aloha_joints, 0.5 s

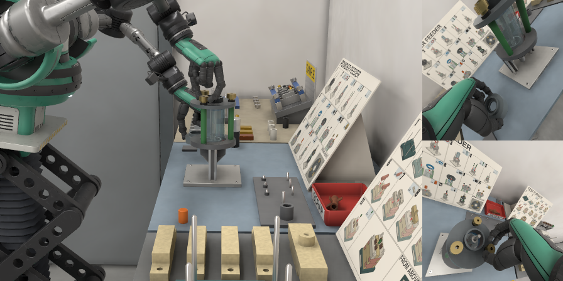R joints 126 22 -104 117 79 -93 119, 439 -17 217, -1 1 -100, 89 -45 -1, 21, tips 20 29 124, 23 66 125, 6 65 125, -10 40 66, -21 39 60. L joints 106 76 -120 137 41 -49 58, 410 184 64, 1 1 -100, -93 36 -1, 33, tips 15 -16 124, 15 -81 125, 6 -45 63, -10 -42 56, -22 -42 51. Torso joints 224. Base. Camera 454 -1383 475, 0 97 -26, 100 0 1
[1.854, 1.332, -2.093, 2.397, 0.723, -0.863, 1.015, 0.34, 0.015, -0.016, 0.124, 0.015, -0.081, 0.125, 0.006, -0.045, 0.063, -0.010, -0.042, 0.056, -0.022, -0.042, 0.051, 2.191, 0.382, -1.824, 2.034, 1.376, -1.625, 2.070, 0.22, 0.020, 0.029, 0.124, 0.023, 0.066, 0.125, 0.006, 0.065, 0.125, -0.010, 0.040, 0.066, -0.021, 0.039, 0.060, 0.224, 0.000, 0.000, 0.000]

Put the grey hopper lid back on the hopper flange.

[1.854, 1.331, -2.092, 2.398, 0.723, -0.865, 1.016, 0.18, 0.019, -0.060, 0.108, 0.022, -0.031, 0.105, 0.006, -0.045, 0.063, -0.010, -0.042, 0.056, -0.022, -0.042, 0.050, 2.191, 0.421, -1.823, 2.073, 1.351, -1.593, 2.012, 0.21, 0.014, 0.029, 0.124, 0.023, 0.063, 0.125, 0.006, 0.061, 0.125, -0.010, 0.040, 0.065, -0.021, 0.039, 0.060, 0.224, 0.000, 0.000, 0.000]
